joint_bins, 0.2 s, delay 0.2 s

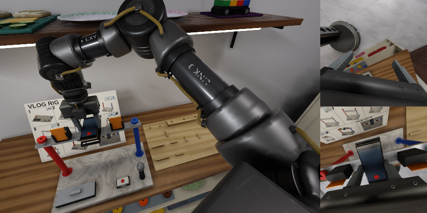R joints 118 2 -124 78 -64 34 7, 591 -82 276, 0 0 -100, -39 -92 0, 57. L joints 144 64 -130 136 -82 22 92, 355 412 295, 0 0 -100, 89 46 0, 110. Torso joints 732. Base. Head -38 38. Camera 118 -52 680, 61 -49 -62, -62 -78 0

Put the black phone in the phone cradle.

128 127 127 126 128 129 127 119 127 128 128 127 128 128 127 255 128 128 128 128 128 128
